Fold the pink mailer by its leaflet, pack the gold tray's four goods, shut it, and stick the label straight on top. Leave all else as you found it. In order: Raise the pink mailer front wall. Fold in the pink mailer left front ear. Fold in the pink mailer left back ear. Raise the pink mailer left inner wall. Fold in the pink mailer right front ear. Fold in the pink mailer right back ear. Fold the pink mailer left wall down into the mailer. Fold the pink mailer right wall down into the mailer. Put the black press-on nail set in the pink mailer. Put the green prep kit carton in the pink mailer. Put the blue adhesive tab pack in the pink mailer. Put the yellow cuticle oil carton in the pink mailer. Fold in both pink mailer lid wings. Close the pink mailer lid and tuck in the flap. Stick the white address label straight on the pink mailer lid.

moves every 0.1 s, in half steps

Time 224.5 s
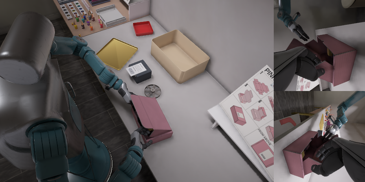C555 R515723337568563538458490590026t515526624i521568625m504568625e448695245 L505729397579559518473506596000t516457622i522445624m505444624e415694466

R527492441507504533500t500486500i500514500m500514500 Lt504485493
R527488450508504535500t500483500i500517500m500517500
R528488459509502536500t500481500i500518500m500518500
R533490477509502536500t500484500i500515500m500515500
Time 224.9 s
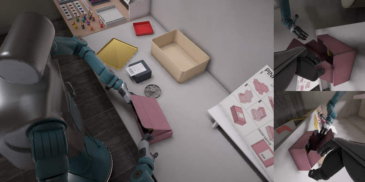C555 R520721326551576541465475590062t515508625i521586625m504586625e452689241 L505729397579559518473506596000t517457622i522445624m505444624e415694466

R537492496509502536500
R540492510509502536500
R543492520509504536500
R543494524507504537500
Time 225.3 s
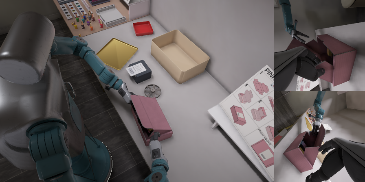C555 R528720328530584546475460588082t515498624i521595625m504595625e464690247 L505729397579559518473506596000t517457622i522445624m505444624e415694466

R542496527507502537500
R536496528508502535500
R528498535510502534500
R514504554506502524500
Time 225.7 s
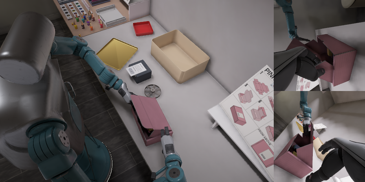C555 R535719334507586551489450586082t515498624i521595625m504595625e475693257 L505729397579559518473506596000t517457622i522445624m505444624e415694466

R502510577502502512500
R486514586500502504500
R477518582
R478524563
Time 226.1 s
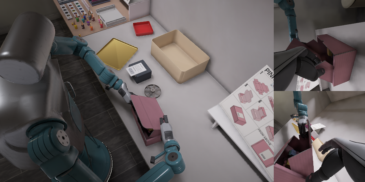C555 R532722352502586551493449586082t515498624i521595625m504595625e478697266 L505729397579559518473506596000t517457622i522445624m505444624e415694466

R486528540
R494520517
R497508504
hold
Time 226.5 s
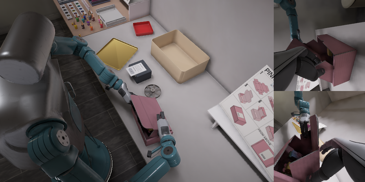C555 R530726357502586552492449585082t515498624i521595625m504595625e478700269 L505729397579559518473506596000t517457622i522445624m505444624e415694466

Lt505484493i498513494m500503499
hold
hold
R502500499
hold
R502500499
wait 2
R501516502 Lt505480491i498516493m500505499
